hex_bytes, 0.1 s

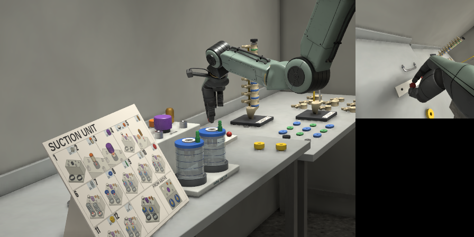R 95 442 2004, 0 100 1, -7 -1 100, 6, tips 20 39 148, 21 75 149, 8 53 78, -13 50 70. Base. Camera 568, -1 22 98, 100 4 0

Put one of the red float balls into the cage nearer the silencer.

85B6FB79580680380DFFF800800800800800800800800800800800800800800800
